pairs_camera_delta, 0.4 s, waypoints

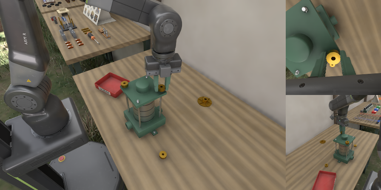R 67 -29 580, 4 72 69, 99 -12 6, 27. Camera 604, -4 -72 -70

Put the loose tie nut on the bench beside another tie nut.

position x=+0 y=+0 z=+0 rotation rx=-2.2 ry=-38.8 rz=-37.6 grip=-27
